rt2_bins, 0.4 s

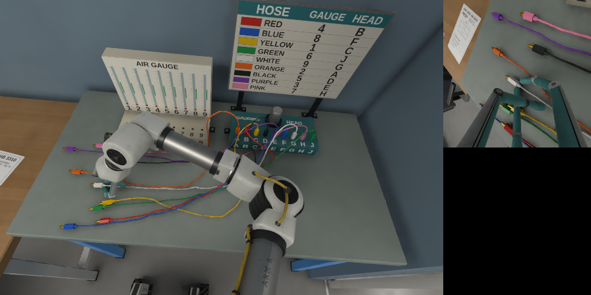R 489 163 15, 0 52 -86, -1 -86 -52, 41, tips 0 53 154, 12 7 199, -12 7 199. Base. Camera 236 -191 692, 54 -1 -84, 7 -100 6

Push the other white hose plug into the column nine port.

0 129 128 130 128 128 128 172 128 128 128 130 129 128 124 132 128 128 128 128
